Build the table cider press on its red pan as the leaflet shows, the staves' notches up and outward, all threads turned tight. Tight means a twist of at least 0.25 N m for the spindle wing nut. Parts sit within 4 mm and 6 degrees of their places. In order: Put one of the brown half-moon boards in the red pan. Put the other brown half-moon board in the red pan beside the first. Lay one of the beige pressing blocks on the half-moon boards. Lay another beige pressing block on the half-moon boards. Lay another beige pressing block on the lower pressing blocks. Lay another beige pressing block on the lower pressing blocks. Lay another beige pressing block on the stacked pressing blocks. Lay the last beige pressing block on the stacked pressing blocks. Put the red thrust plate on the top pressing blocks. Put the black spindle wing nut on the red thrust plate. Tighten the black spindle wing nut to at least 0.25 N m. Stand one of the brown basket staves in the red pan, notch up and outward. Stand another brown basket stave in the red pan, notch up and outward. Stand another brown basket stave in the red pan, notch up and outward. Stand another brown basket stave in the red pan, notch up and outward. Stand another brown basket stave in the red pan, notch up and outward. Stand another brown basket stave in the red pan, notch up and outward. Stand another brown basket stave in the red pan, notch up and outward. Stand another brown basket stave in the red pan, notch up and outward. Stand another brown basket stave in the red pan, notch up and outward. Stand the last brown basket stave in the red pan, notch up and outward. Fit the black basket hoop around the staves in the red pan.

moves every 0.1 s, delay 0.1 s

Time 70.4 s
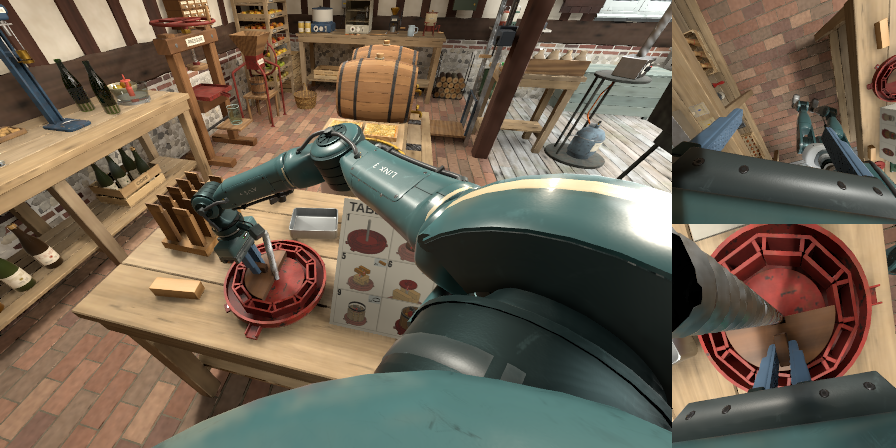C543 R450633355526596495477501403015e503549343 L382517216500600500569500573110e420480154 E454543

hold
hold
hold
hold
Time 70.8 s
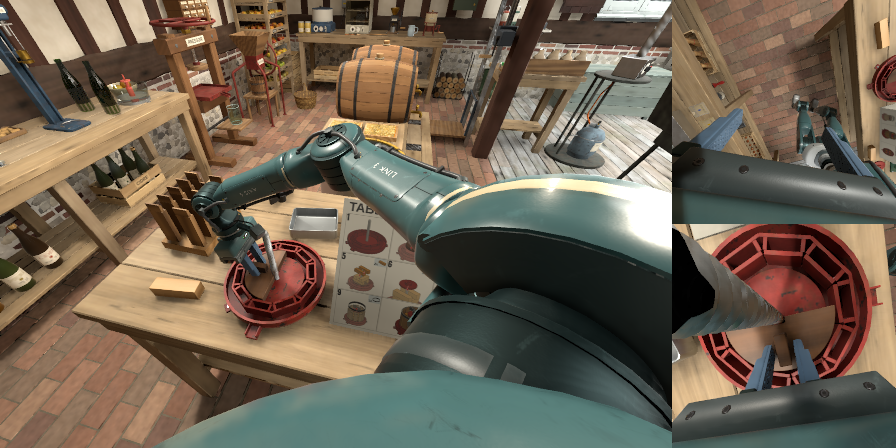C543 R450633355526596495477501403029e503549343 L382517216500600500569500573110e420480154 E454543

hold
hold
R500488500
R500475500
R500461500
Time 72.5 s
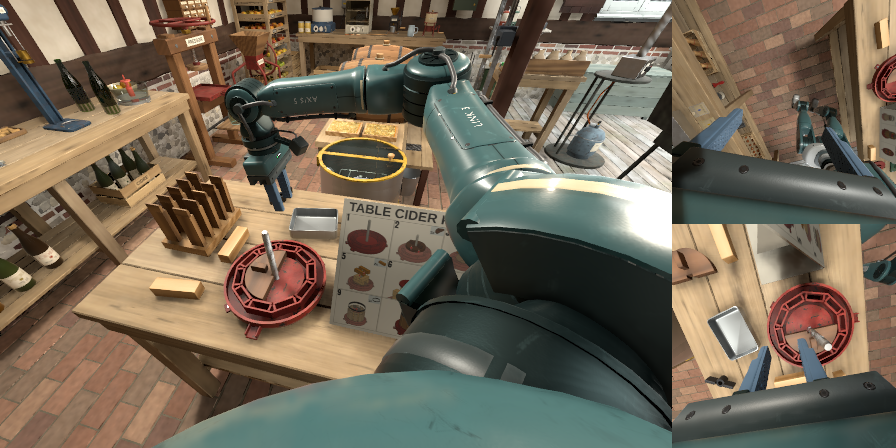C543 R475590370512599498477500403038e540527351 L382517216500600500569500573110e420480154 E454543

R544505527501500507500
R544506526501500507500
R544508526502500507500
R543509526502500507500
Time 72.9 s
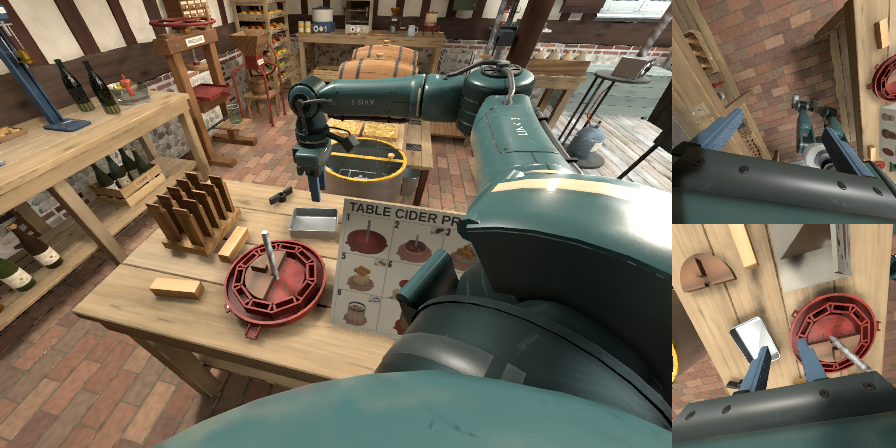C543 R494593381501600500477500403038e560531348 L382517216500600500569500573110e420480154 E454543

R543510526502500507500
R543512526502500507500
R542513526501500507500
R542514526501500507500
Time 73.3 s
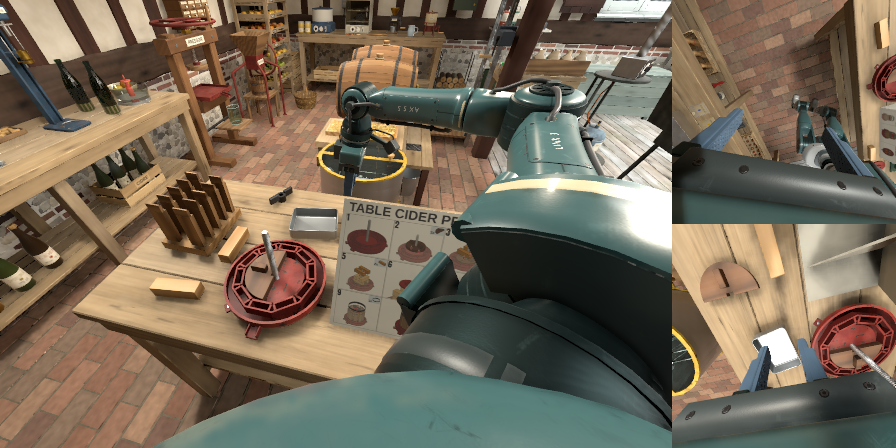C543 R513598393490600502477500403038e574536342 L382517216500600500569500573110e420480154 E454543

R541515526502500507500
R541518525502500507500
R540521524502500507500
R539525524501500507500
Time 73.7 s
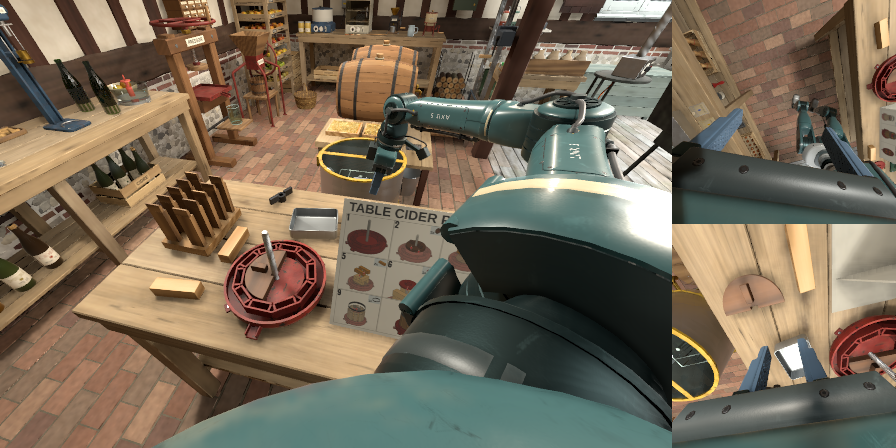C543 R531606404480598505477500403038e580538338 L382517216500600500569500573110e420480154 E454543

R536528522501500506500
R530533519501500505500
R524536514501500504500e488505508
R515532509
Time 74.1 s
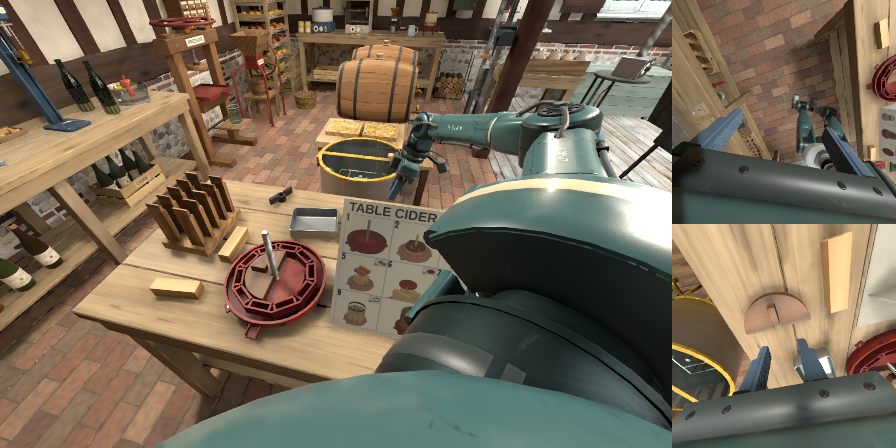C543 R545620411472596505477499403038e577541340 L382517216500600500569500573110e420480154 E454543

R506522505501500501500
R502512500
hold
R500500500
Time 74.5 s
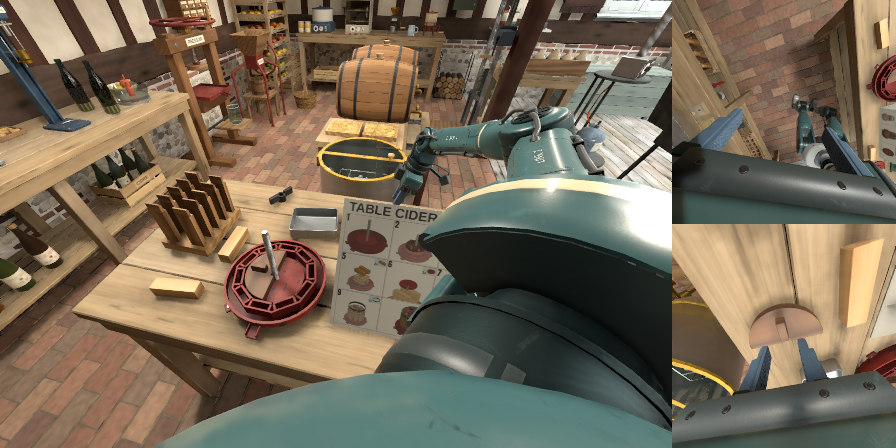C543 R546625413471596506477500403038e574542342 L382517216500600500569500573110e420480154 E454543

hold
hold
hold
R500509500
R500519501
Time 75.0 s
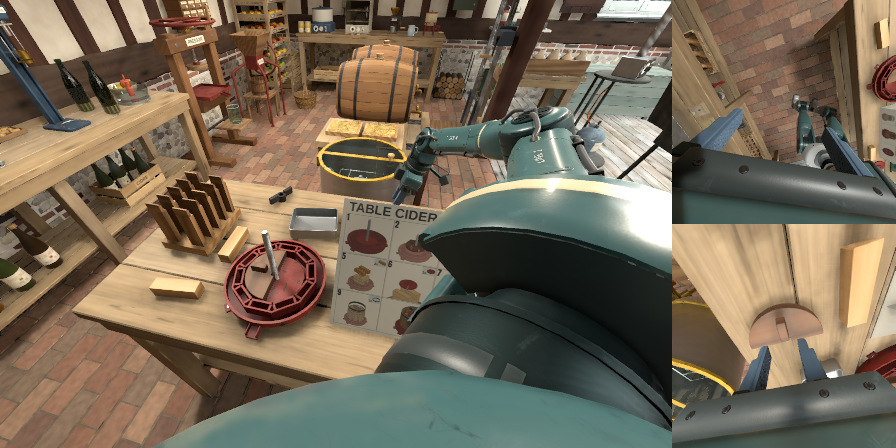C543 R546626413471596506477500403038e573543342 L382517216500600500569500573110e420480154 E454543

R500526501
R500527501
R500523500
R500516499
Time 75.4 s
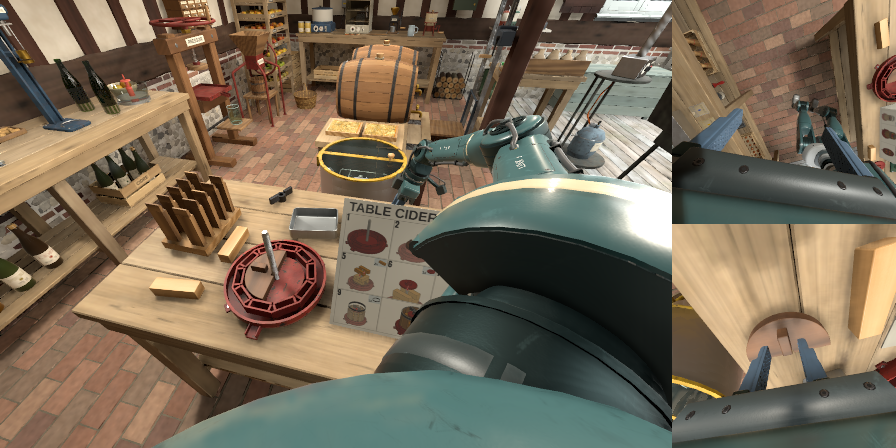C543 R547636413472596506477500403038e568548344 L382517216500600500569500573110e420480154 E454543

R500508500
R500503500
hold
R500500500500500500462
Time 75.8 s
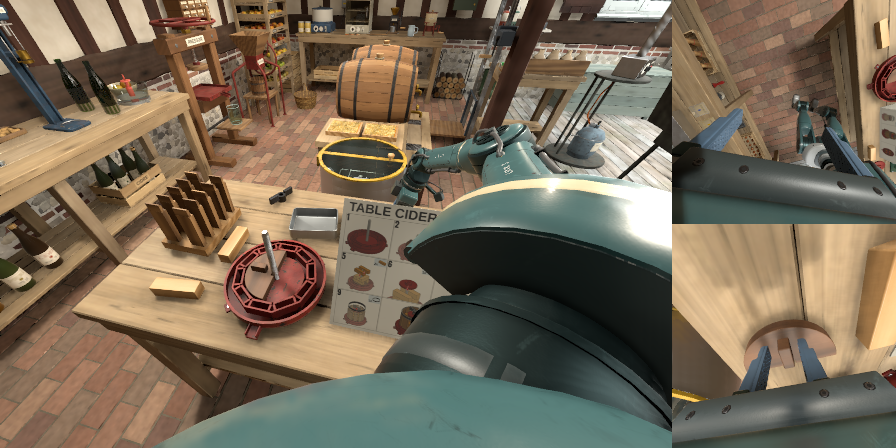C543 R546640413472596506477500403038e567550344 L382517216500600500569500573110e420480154 E454543

hold
hold
hold
hold
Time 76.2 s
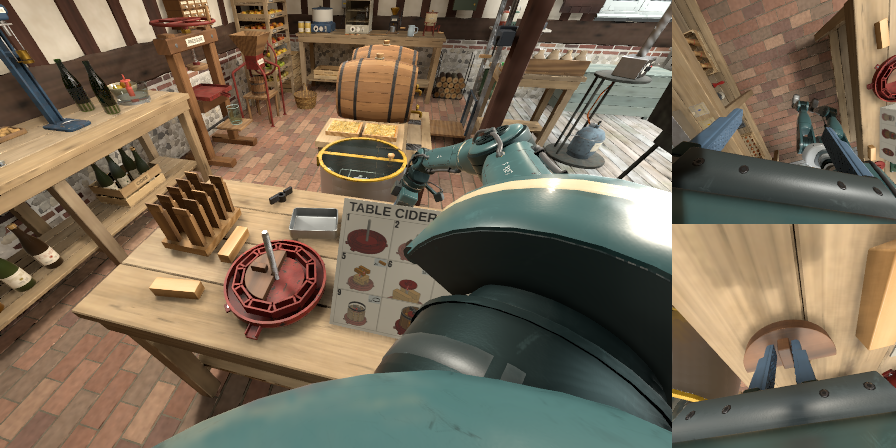C543 R546640413472596506477500403016e567550345 L382517216500600500569500573110e420480154 E454543

hold
hold
hold
R500487500
R499472500
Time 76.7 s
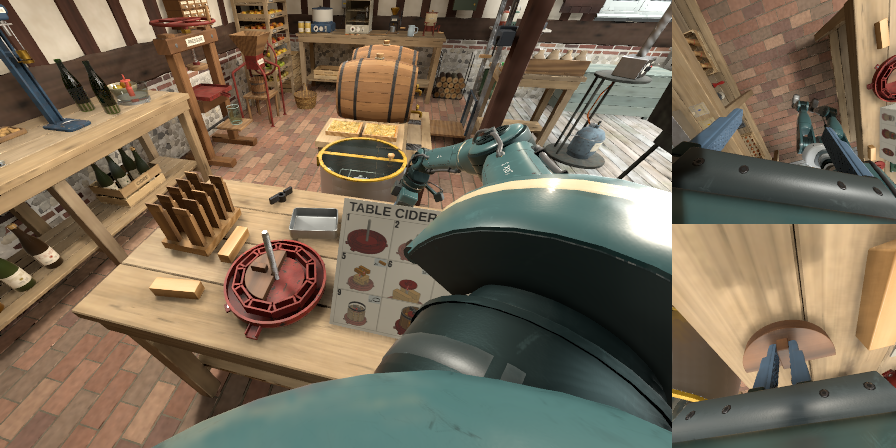C543 R546638413472596506477500403015e568549344 L382517216500600500569500573110e420480154 E454543

R496458498
R492450495501499500500
R487447493
R482447490500499500500
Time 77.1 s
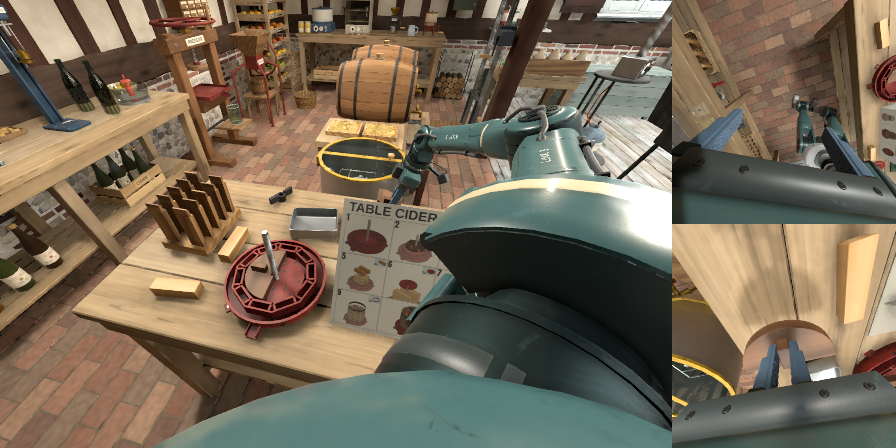C543 R543618411472596507478501402015e578540339 L382517216500600500569500573110e420480154 E454543

R477450488
R474453486500499500500
R471456484500498500500
R468458482
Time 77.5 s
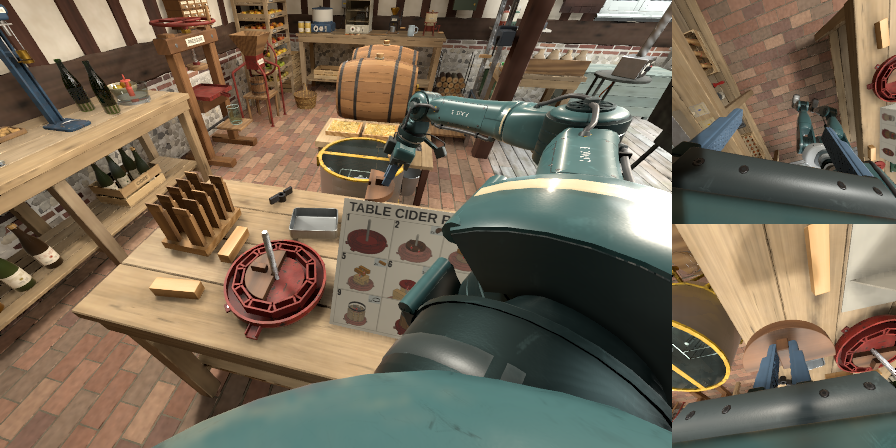C543 R532598405472596507479501402015e583538336 L382517216500600500569500573110e420480154 E454543

R465461480499498501500
R464463479
R462466479500499500500
R460468478500498500500
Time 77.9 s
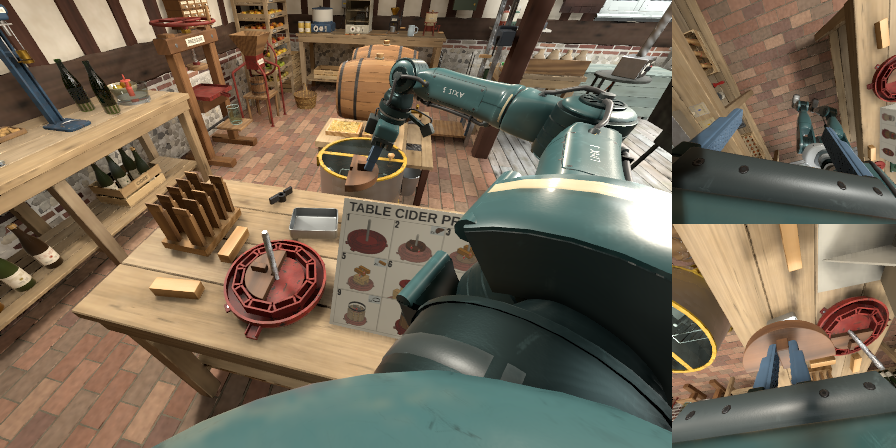C543 R517582396471596506481500402015e582536337 L382517216500600500569500573110e420480154 E454543

R459470477e486489508
R459471476500498500500e484486509
R458474475
R457477475500498500500
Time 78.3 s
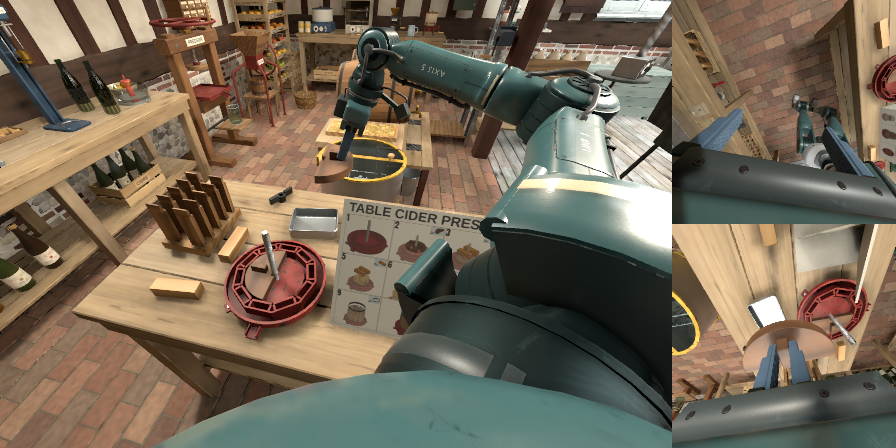C543 R499569386472596505484500401015e575531341 L382517216500600500569500573110e420480154 E454543

R457480475
R459484477500498501500
R468492481
R479498488499499500500
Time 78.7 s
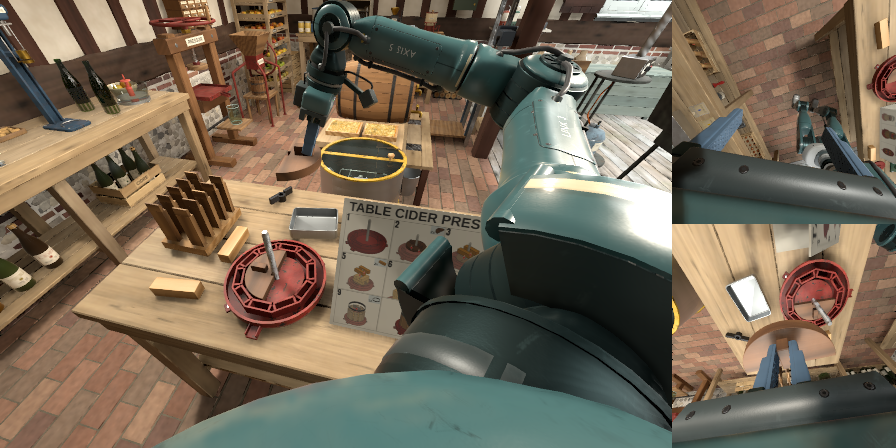C543 R482563376471596504486500401015e565526345 L382517216500600500569500573110e420480154 E454543

R490501494499499500500
R496500498
hold
hold
B499499499
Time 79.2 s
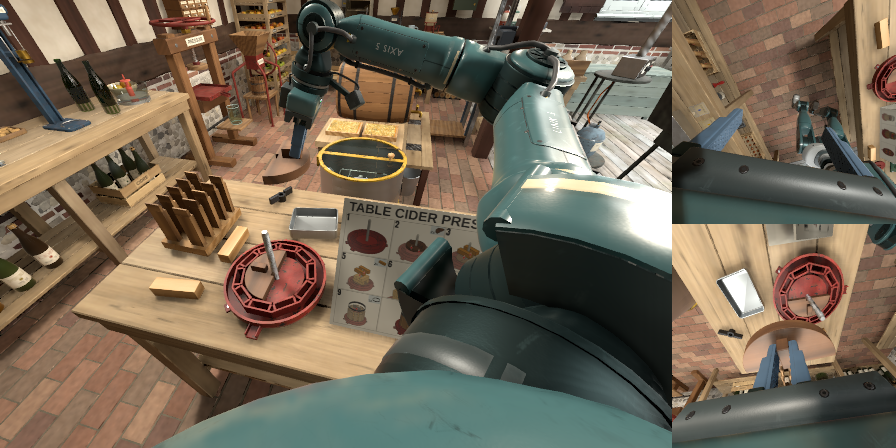C543 R479563375471596503487500401015e563526346 L382517216500600500569500573110e420480154 E454543

B493495492
B481488481
B469480468
B460475460
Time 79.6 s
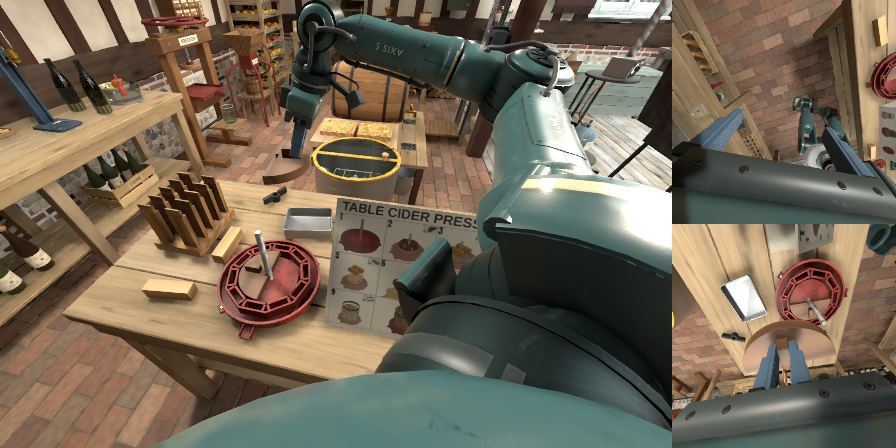C543 R479563375472596503487500401015e568526345 L382517216500600500569500573110e423480155 E454543

B458473457
B461475460
B469480467
B480487479
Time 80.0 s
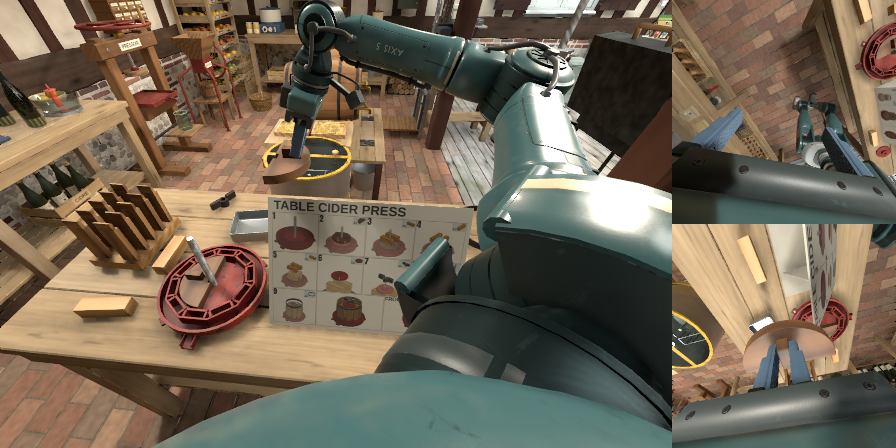C543 R479563375471596503487500401015e566526345 L382516216500600500569500573110e421480155 E454543

hold
hold
hold
hold
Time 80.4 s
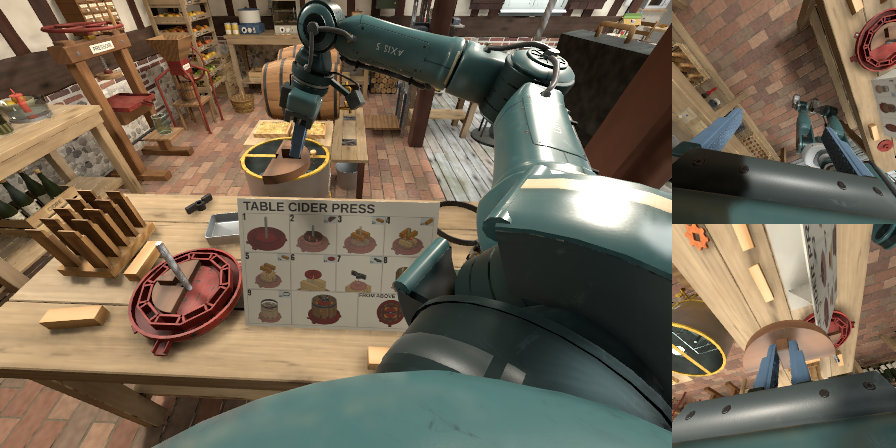C543 R479563375471596503487500401015e563526346 L382517216500600500569500573110e420480154 E454543

hold
hold
hold
R492493496
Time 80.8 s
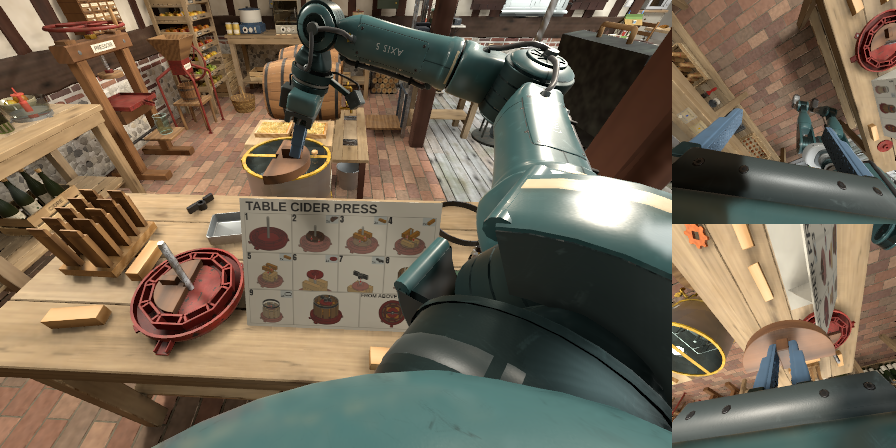C543 R479563375471596503487500401015e563526346 L382517216500600500569500573110e420480154 E454543

R483488490500499500500
R470490483
R460496478500498500500
R456502476
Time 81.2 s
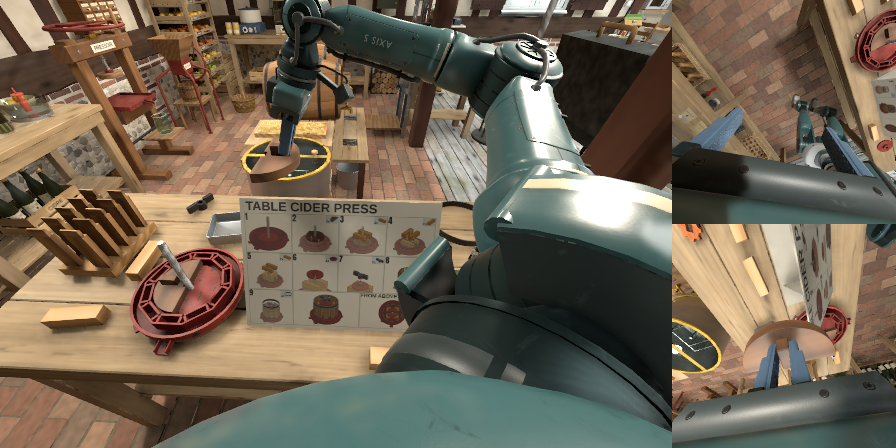C543 R470560370471596503488500401015e554523348 L382517216500600500569500573110e420480154 E454543

R455506475500498500500
R456510475500498501500e463492503
R456513475500498501500
R457517476500498501500
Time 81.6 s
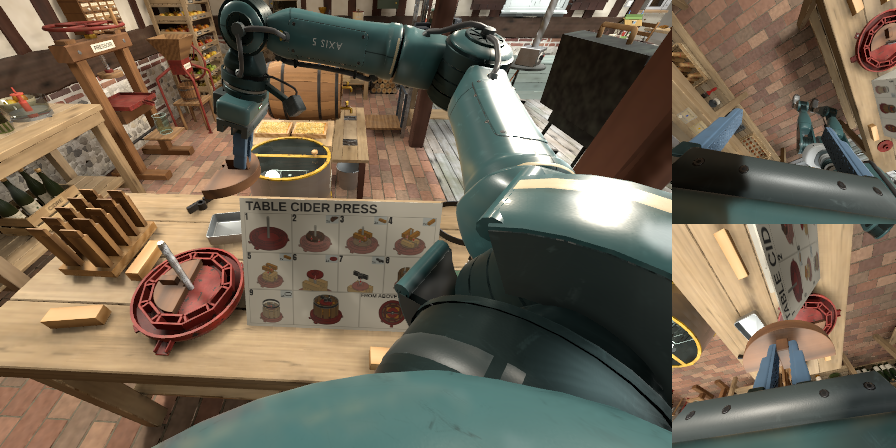C543 R450563359471596502491500400015e538520350 L382517216500600500569500573110e420480154 E454543

R459521477500498500500
R462526478500498500500
R465531480
R471538483500499501500
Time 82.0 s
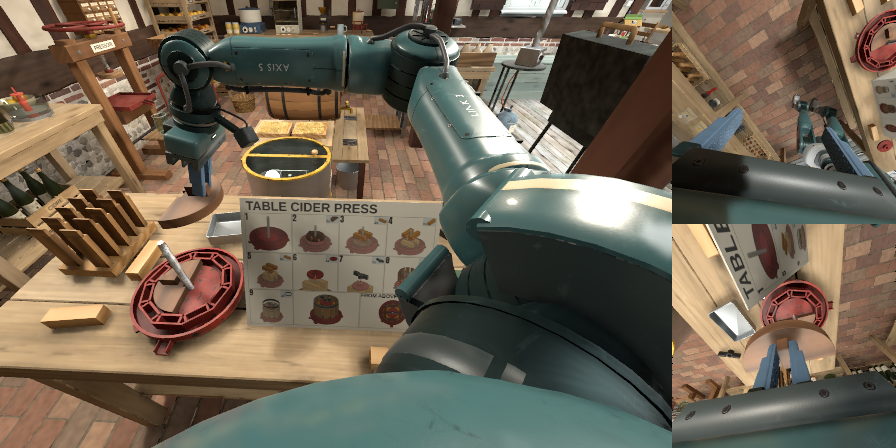C543 R433573349472596501494499400015e522523349 L382517216500600500569500573110e420480154 E454543

R478543487500499501500
R487548492
R495550496e492520500
R499551498e494521500
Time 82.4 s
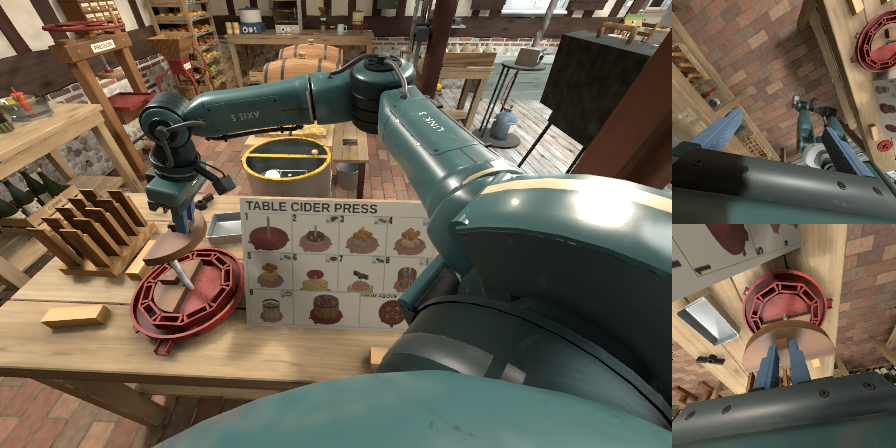C543 R425592344471596501495500400015e514531348 L382517216500600500569500573110e420480154 E454543

R501551500e495523500
R501550500e495522499
R500545499
R500535499
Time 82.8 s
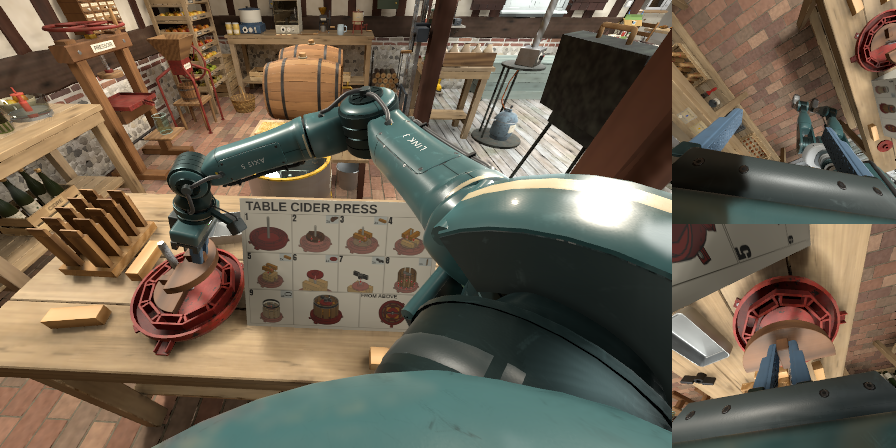C543 R425613344471596501495500400015e511540348 L382516216500600500569500573110e420480155 E454543

R501523500
R501512500
hold
hold
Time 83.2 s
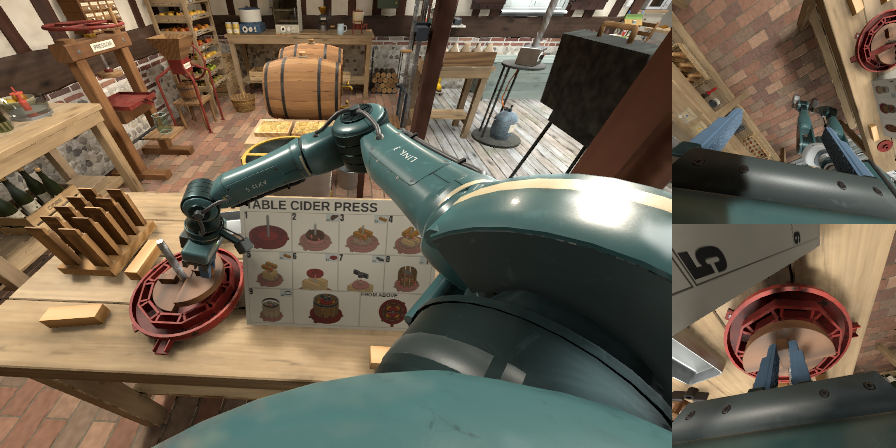C543 R425622344471596501495500400015e511543347 L382516216500600500569500573110e420480155 E454543

hold
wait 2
R492504499
R484510499
R487514499
